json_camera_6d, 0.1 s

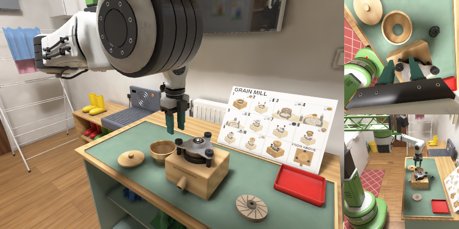R 13 50 702, 3 92 39, 77 -27 58, 40. Camera 516, -3 -92 -38
{"arm": {"position": [0.013, 0.050, 0.702], "rotation": [-0.637, -0.284, 0.717, 0.771, -0.266, 0.579], "gripper": 0.040}}

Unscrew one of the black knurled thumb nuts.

{"arm": {"position": [0.040, 0.047, 0.671], "rotation": [-0.174, -0.377, 0.910, 0.984, -0.092, 0.150], "gripper": 0.040}}
